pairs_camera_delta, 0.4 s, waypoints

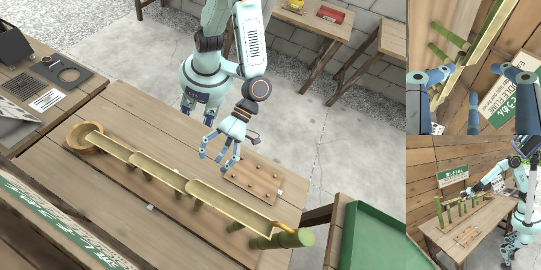R 39 81 612, -48 87 13, -31 -3 -95, 69, tips 0 -43 146, 37 21 147, -37 21 146. Base. Camera 891, 11 -53 -84

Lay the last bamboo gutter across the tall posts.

position x=-133 y=-96 z=+21 rotation rx=+0.8 ry=+4.8 rz=+11.6 grip=+1 thumb thumb_x=+0 thumb_y=+0 thumb_z=+0 index index_x=+0 index_y=+0 index_z=+0 middle middle_x=+0 middle_y=+0 middle_z=+0 | base forward=+0 left=+0 turn_left=+0.0
